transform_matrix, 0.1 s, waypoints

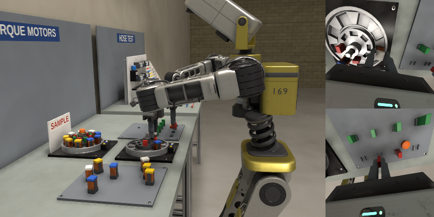R 347 -296 58, 0 0 -100, 2 -100 0, 9. L 402 -101 50, 0 0 -100, -16 -99 0, 27. Base. Camera 116 1102 422, 19 -96 -21, -98 -19 -2
right matrix: 1.000 0.024 -0.003 0.347 0.024 -1.000 -0.003 -0.296 -0.003 0.003 -1.000 0.058; gripper: 0.009
left matrix: 0.988 -0.156 0.004 0.402 -0.156 -0.988 0.000 -0.101 0.004 0.000 -1.000 0.050; gripper: 0.027
base: 0.000 0.000 0.000

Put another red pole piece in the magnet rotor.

right matrix: 1.000 0.026 -0.004 0.359 0.026 -1.000 0.000 -0.256 -0.004 0.000 -1.000 0.092; gripper: 0.000
left matrix: 0.987 -0.162 0.006 0.401 -0.162 -0.987 -0.004 -0.100 0.006 0.003 -1.000 0.080; gripper: 0.026
